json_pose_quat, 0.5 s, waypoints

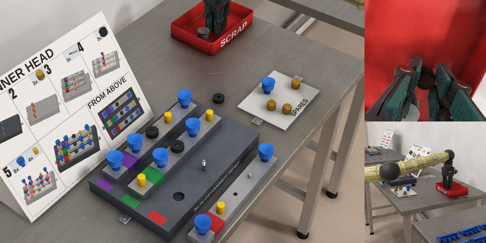R 779 -700 896, 0 0 -100, -97 26 1, 20. Base. Camera 343 642 1871, 27 -66 -70, -93 -38 0
{"arm": {"position": [0.779, -0.700, 0.896], "rotation": [0.001, 0.610, -0.793, -0.003], "gripper": 0.020}, "base": [0.000, 0.000, 0.000]}

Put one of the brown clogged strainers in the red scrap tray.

{"arm": {"position": [0.778, -0.700, 0.882], "rotation": [0.000, 0.610, -0.792, 0.002], "gripper": 0.010}}
